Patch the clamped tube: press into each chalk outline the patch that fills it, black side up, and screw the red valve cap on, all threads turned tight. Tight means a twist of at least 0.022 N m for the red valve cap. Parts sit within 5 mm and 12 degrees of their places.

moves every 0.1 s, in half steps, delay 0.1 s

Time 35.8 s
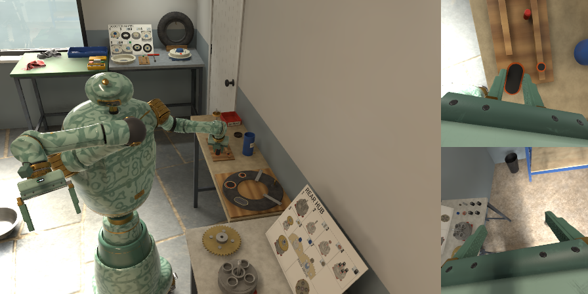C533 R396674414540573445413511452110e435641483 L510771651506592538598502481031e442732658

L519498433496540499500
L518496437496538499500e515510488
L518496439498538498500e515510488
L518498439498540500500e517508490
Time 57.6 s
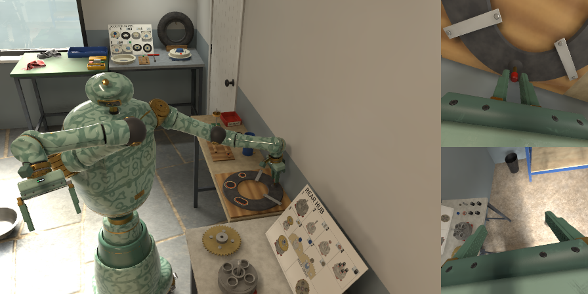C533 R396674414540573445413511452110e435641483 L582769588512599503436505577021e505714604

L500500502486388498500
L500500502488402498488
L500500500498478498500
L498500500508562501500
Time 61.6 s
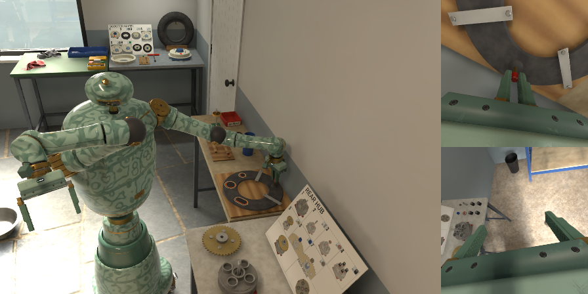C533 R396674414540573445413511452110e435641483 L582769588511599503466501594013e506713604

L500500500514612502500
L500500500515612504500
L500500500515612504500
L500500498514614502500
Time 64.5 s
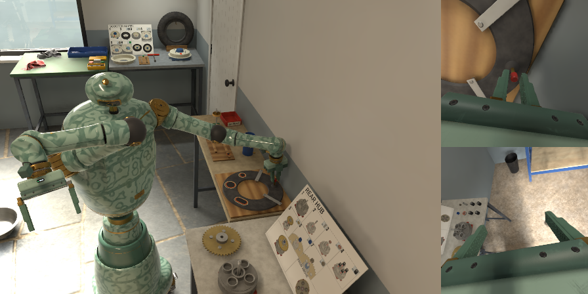C533 R396674414540573445413511452110e435641483 L583769589511599503582489556021e506713604

L498498500485388496500
L498500500487386496500
L500500500487388496500
L500498500485388496500
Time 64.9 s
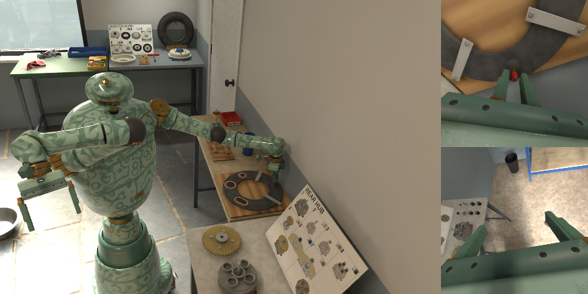C533 R396674414540573445413511452110e435641483 L582769589511599503513495599021e505714603

L498498500486388498500
L498498500486386498500
L500498500487388496500
L500500502487388496500e500502500
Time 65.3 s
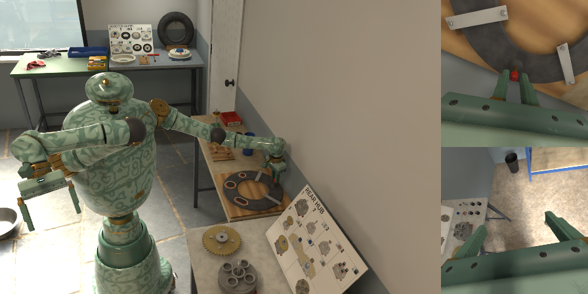C533 R396674414540573445413511452110e435641483 L582769589511599503436505577021e505715602

L500500500485388496500
L500498502485388496500
L498498500490404497488
L498500500498480500500
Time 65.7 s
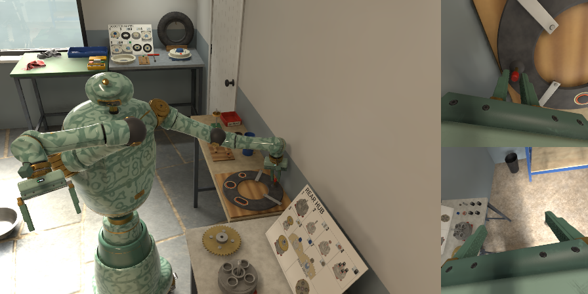C533 R396674414540573445413511452110e435641483 L583769589511599503401511506021e505715601

L500500498508562501500
L500500500512604502500
L500500500513614504500
L498500500515614504496
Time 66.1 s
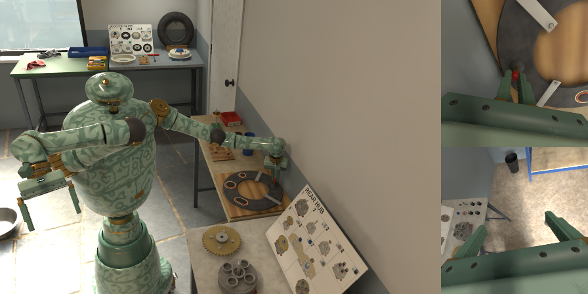C533 R396674414540573445413511452110e435641483 L583769589511599503417508555013e505714602

L498500500514614502504
L498500500513614504500
L498500500513612504500
L498500500515612504500
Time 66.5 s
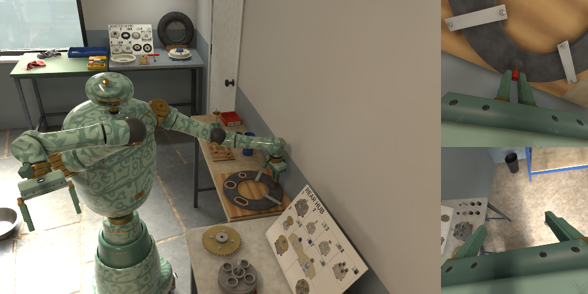C533 R396674414540573445413511452110e435641483 L583769589511599502475501597013e506714603

L496500501517612504500
L496500503515612504500
L496500503515612504500
L498500502515612504500
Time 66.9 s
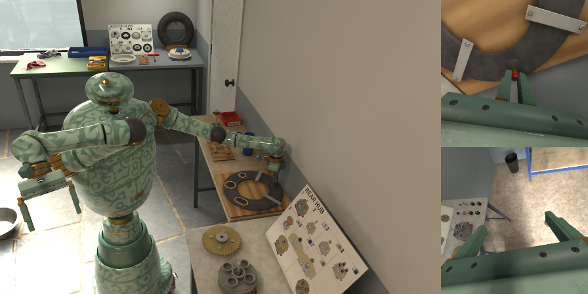C533 R396674414540573445413511452110e435641483 L583769588511599502555492583013e506713604

L498500502516612502500
L498500502516614502500
L498500502512596502500
L498500502504520499500e501496508
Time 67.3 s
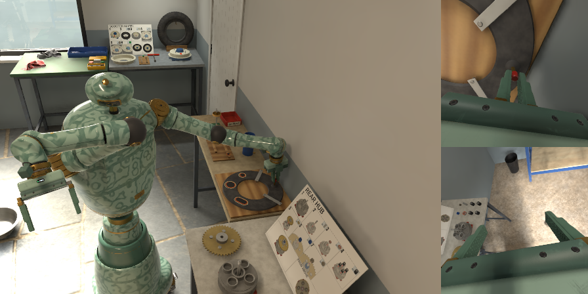C533 R396674414540573445413511452110e435641483 L582769588511599502599489509013e506712604

L499500504494436497510
L501500504487396496508
L500498500485388496500
L500498500486386498500
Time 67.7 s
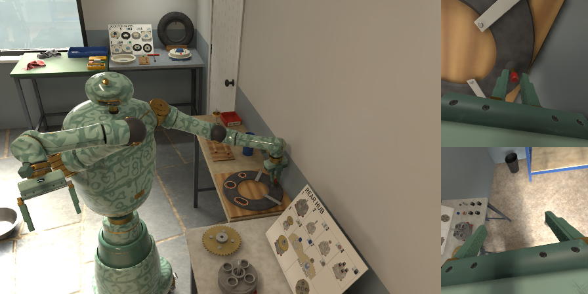C533 R396674414540573445413511452110e435641483 L583769589512599503576489564021e506713605

L500500500488386498500
L500500500487388496500
L498500500487388496500
L498498500485388496500
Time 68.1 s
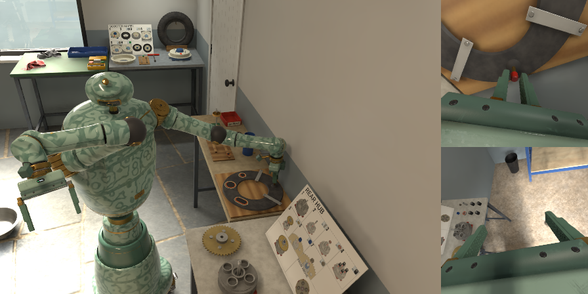C533 R396674414540573445413511452110e435641483 L583770589512599503514495599021e505714603

L500498500485386496500
L500498500486388498500
L500498500486388498500
L500498500487388496500
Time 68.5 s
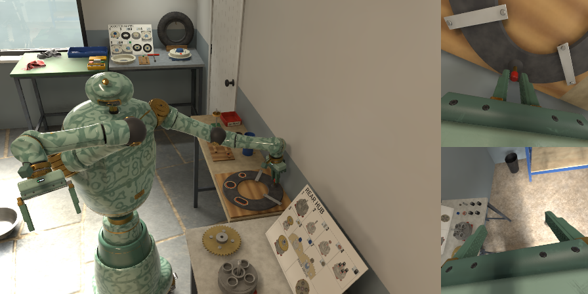C533 R396674414540573445413511452110e435641483 L583769589511599503428506570021e505714602

L498498500487388496500e498506500
L498498500485386496500
L500500502488402498488
L500500500498480500500
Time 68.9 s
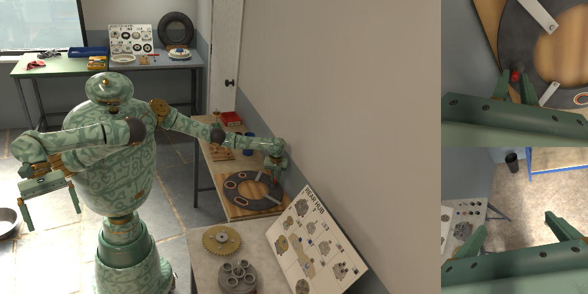C533 R396674414540573445413511452110e435641483 L582769589511599503401511505021e505715601

L500500500508562501500
L500500498512606502500
L500500498514614502500
L500500498514614502500
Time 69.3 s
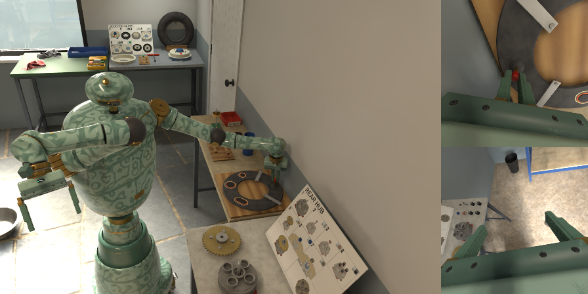C533 R396674414540573445413511452110e435641483 L583769589511599503412508546013e505714602

L498500500513614504500
L498500500513612504500
L498500500515612504500
L496500501515612504500
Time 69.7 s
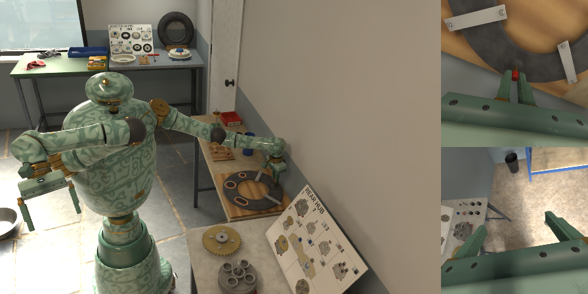C533 R396674414540573445413511452110e435641483 L583770589512599503476500597013e505714603

L496500501515610504500
L496500501515612504500
L496500503515614504500
L498500502515612504500
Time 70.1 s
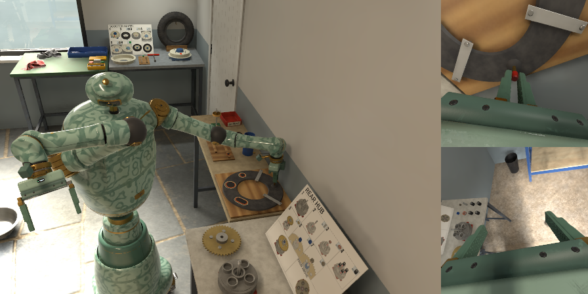C533 R396674414540573445413511452110e435641483 L583770588512599502555492583013e506713604

L498500502517612504500
L498500502516614502500
L498500502514604502500
L499500504508566501500
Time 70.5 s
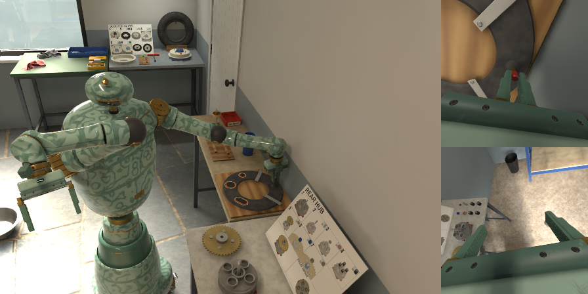C533 R396674414540573445413511452110e435641483 L582770588511599503599489507013e506712604

L499500504504526499500
hold
hold
L500500502496452499510e501496504
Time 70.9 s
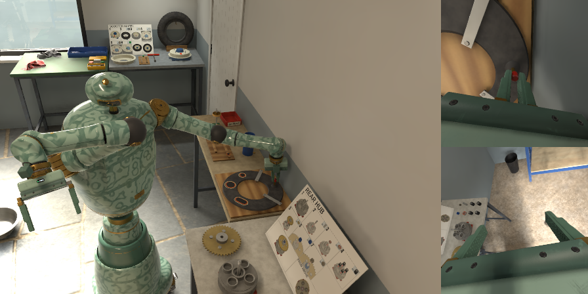C533 R396674414540573445413511452110e435641483 L582770588511599502599489495013e506713605

L500500502490406497508
L500500502487388496500
L500498500487386496500
L500498500487386496500
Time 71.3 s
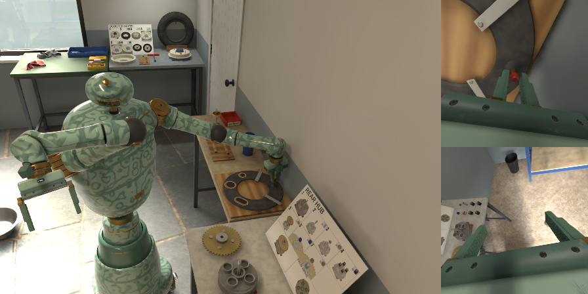C533 R396674414540573445413511452110e435641483 L583770589511599503582489556021e506713605

L500498500485388496500
L500498500485388496500
L498500500486386498500
L498500500486386498500
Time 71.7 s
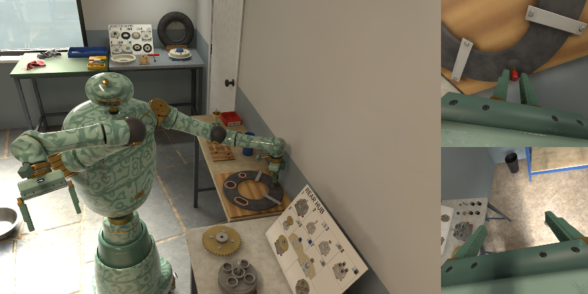C533 R396674414540573445413511452110e435641483 L583770589512599503514495599021e506713603

L500498500487386496500
L500498500487386496500
L500498500485388496500
L498500500485388496500
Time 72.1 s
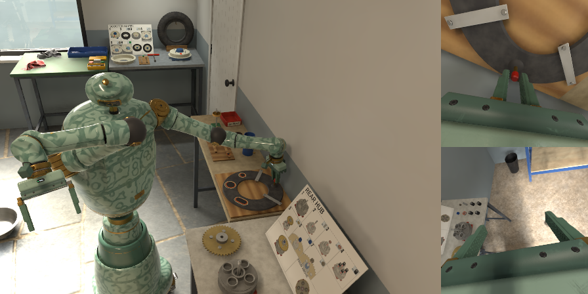C533 R396674414540573445413511452110e435641483 L583770588511599503436505577021e505714602

L498498500487388496500
L500498502488388498500e499496496
L500500500488402498488
L500500500498478498500
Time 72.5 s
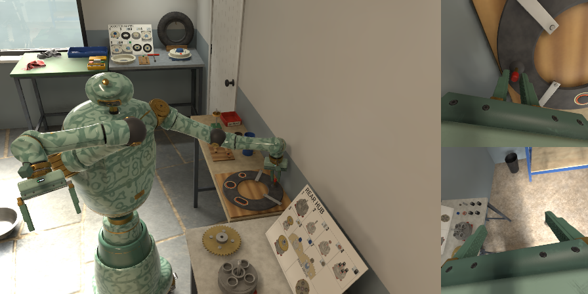C533 R396674414540573445413511452110e435641483 L583770589511599503401511506017e505715601

L502500498508562501500
L502500498512606502500
L500500498512616502500
L500500498512616502500
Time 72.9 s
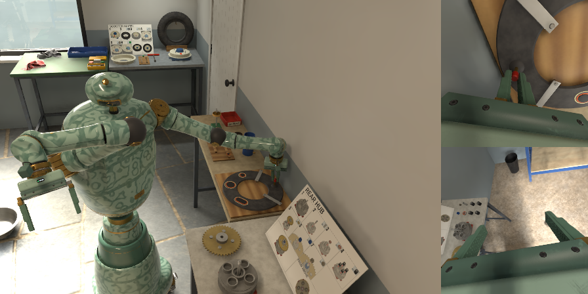C533 R396674414540573445413511452110e435641483 L583770589511599503411508546013e505715602

L500500500513614504500
L498500500515614504500
L498500500515612504500
L498500500515614504500
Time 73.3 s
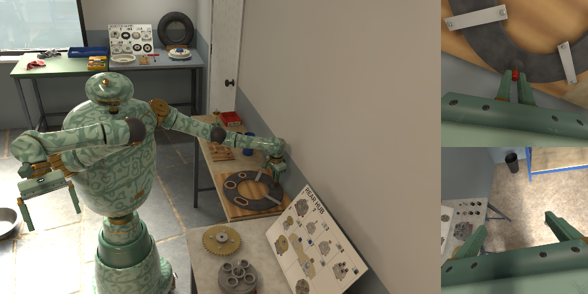C533 R396674414540573445413511452110e435641483 L583770589512599503475500597013e506714603

L498500500515614504500
L498500500514612502500
L498500500515612504500
L498500502515614504500
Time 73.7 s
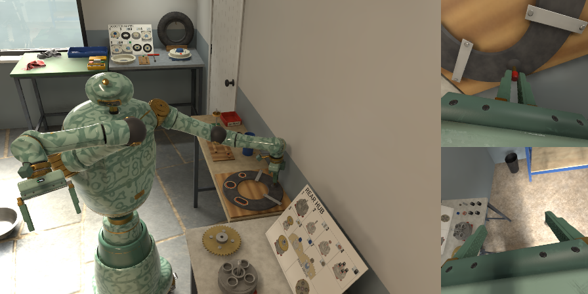C533 R396674414540573445413511452110e435641483 L583770588512599502554492584013e506713604

L498500502516612502500
L498500502516612502500
L500500502512596502500
L500500502504520499500
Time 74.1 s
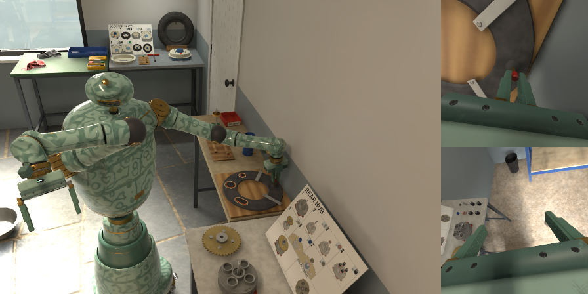C533 R396674414540573445413511452110e435641483 L583770588511599502598489516013e506712604

L500500502494438497510
L500500502489396495508e499500504
L500500502487386496500
L500498500487386496500
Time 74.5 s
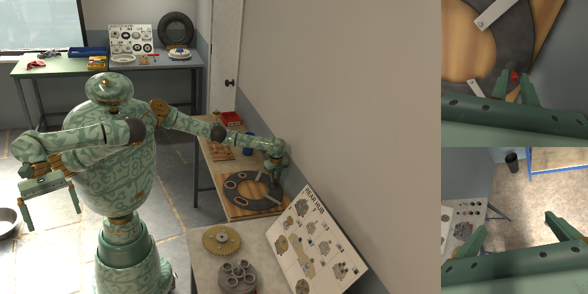C533 R396674414540573445413511452110e435641483 L583770589511599503582489556021e506712604

L500498500485386496500
L500498500485386496500
L500498500485388496500
L498500500485388496500
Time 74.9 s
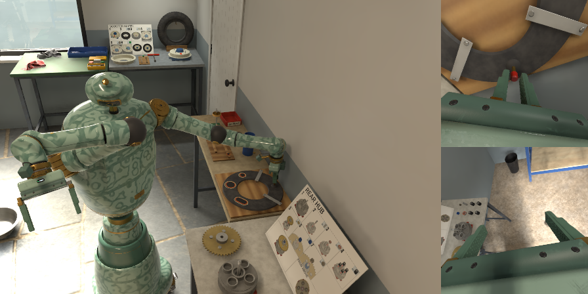C533 R396674414540573445413511452110e435641483 L583770589511599503514495599021e506713603

L498500500488388498500
L500498500488388498500
L500498500485386496500
L498498500485386496500
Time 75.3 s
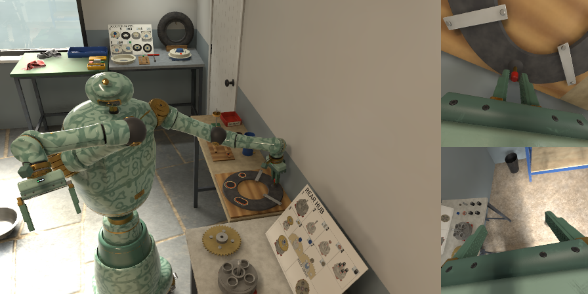C533 R396674414540573445413511452110e435641483 L583770589511599503437505577021e505714602

L498498502485386496500
L500498500487386496500
L500500500490402497488
L500500498498480500500e503496504
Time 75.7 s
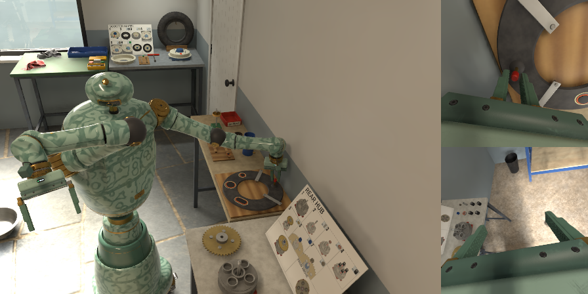C533 R396674414540573445413511452110e435641483 L583770589511599503401511505019e505715600

L502500500506564501500
L502500500512604502500
L500500500514614502500
L500500500512614502500
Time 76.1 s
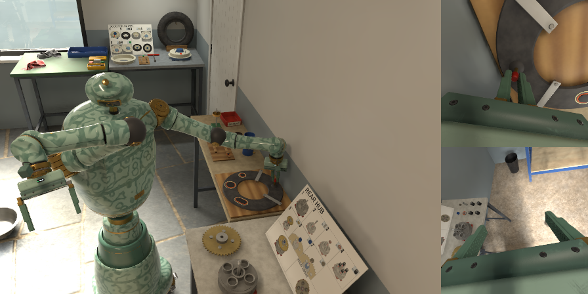C533 R396674414540573445413511452110e435641483 L583770589511599503417507555013e506714602

L500500500512614502500
L500500500514614502500
L500500500515612504500
L500498500515612504500
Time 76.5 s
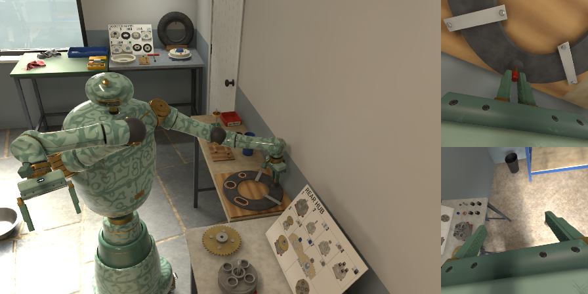C533 R396674414540573445413511452110e435641483 L583770589512599503475500597013e506714603

L500498500515614504500
L498498500514614502500
L498500500515614504500
L498500502515614504500
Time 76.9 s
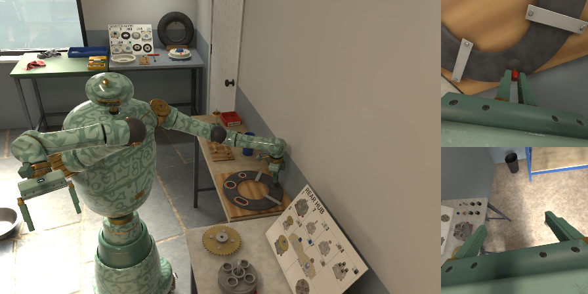C533 R396674414540573445413511452110e435641483 L583770588512599502554492584014e506713604

L500500500514612502500
L500500502514612502500
L500500502514606502500
L500498502510566499500
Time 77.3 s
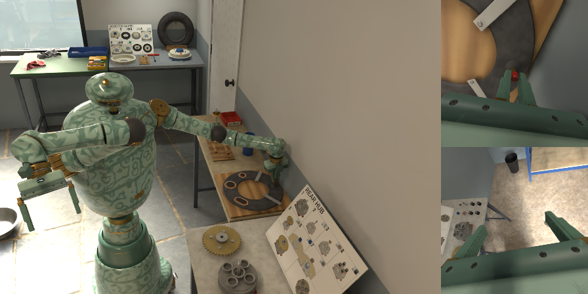C533 R396674414540573445413511452110e435641483 L582770589510599502598490516014e506712604

L500498500504526497500
hold
L500500500
hold
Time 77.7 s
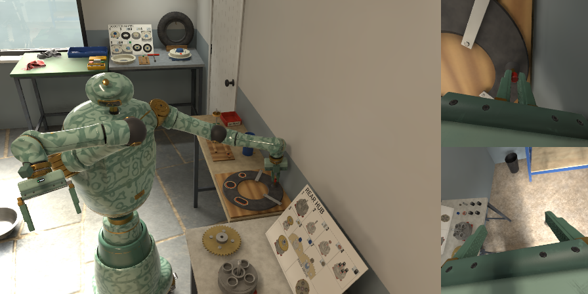C533 R396674414540573445413511452110e435641483 L583770589511599503599489496013e506713605

L500500500500500500513
hold
hold
L500498500
L500494500
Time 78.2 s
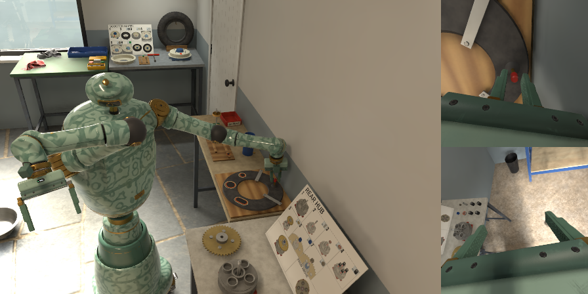C533 R396674414540573445413511452110e435641483 L583770589511599503599489496026e506712605

L496474501500498500500
L492452499500492498500e501496522
L486442498498482498500e496498527
L477442495496472501534e496500527
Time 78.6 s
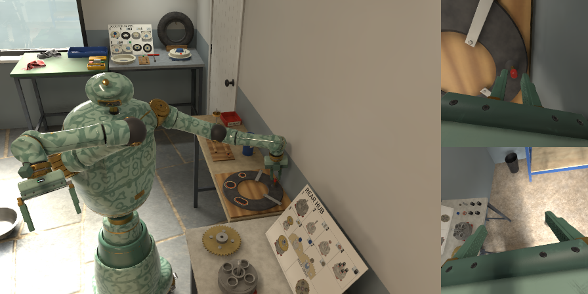C533 R396674414540573445413511452110e435641483 L582763588512599503599488500026e506712609

L469448492496466501500
L462450489496464501500
L456456488496466501500
L452460488496466501500
